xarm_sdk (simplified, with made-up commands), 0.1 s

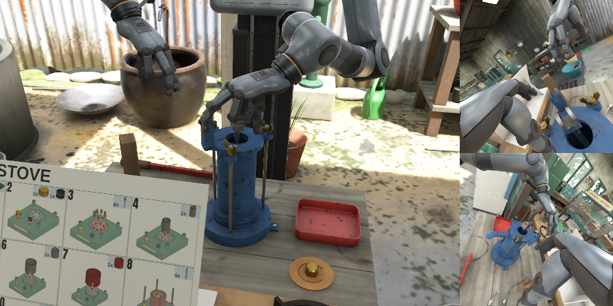R 468 -186 343, -1 1 -100, 60 80 0, 96, tips 17 -13 122, 29 102 125, 6 107 124, -13 40 67. L 571 3 299, 12 -29 -95, -52 80 -31, 96, tips 17 13 122, 29 -106 123, 6 -107 124, -13 -40 67. Base. Camera 1312 126 685, -85 -15 -51, -17 98 0
right.set_servo_cartesian([467.9, -186.1, 342.6, 179.8, -0.5, 143.2])
right.set_gripper_position(850)
right.move_thumb(17.1, -12.8, 121.9)
right.move_index(28.6, 101.8, 124.8)
right.move_middle(5.6, 106.8, 124.4)
right.move_ring(-13.1, 40.2, 67.3)
left.set_servo_cartesian([571.2, 2.6, 299.2, -161.9, -3.2, -148.0])
left.set_gripper_position(850)
left.move_thumb(17.1, 12.9, 121.8)
left.move_index(29.1, -106.4, 123.3)
left.move_middle(5.6, -107.2, 124.5)
left.move_ring(-13.1, -39.9, 67.1)
base.move(0.0, 0.0, 0.0)

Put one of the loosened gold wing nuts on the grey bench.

right.move_thumb(17.1, -9.8, 122.9)
right.move_index(28.6, 100.8, 124.8)
right.move_middle(5.6, 102.8, 124.4)
right.move_ring(-13.0, 39.9, 67.6)
left.set_servo_cartesian([572.3, 3.0, 299.0, -163.1, -3.3, -146.0])
left.set_gripper_position(821)
left.move_thumb(17.1, 3.9, 123.9)
left.move_index(28.1, -98.4, 124.3)
left.move_middle(5.6, -103.2, 124.5)
left.move_ring(-13.0, -39.6, 67.3)
